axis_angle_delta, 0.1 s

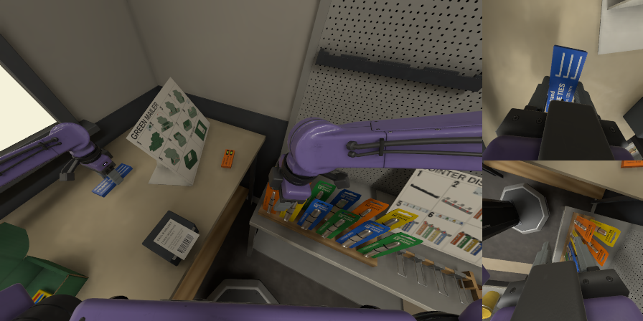R 347 -90 1023, 9 10 -99, 100 0 9, 47. L 484 500 884, 1 0 -100, -34 -94 -1, 49. Base. Head 2 50. Camera 128 3 1424, 65 2 -76, 3 -100 0

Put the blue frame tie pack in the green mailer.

right position: 0.0 0.0 0.0
left position: -3.5 -4.6 2.4; rotation: 0.00 0.03 -1.00 8.3; gripper: 3.9
base: 0.0 0.0 0.0
head: 0.0 -0.1
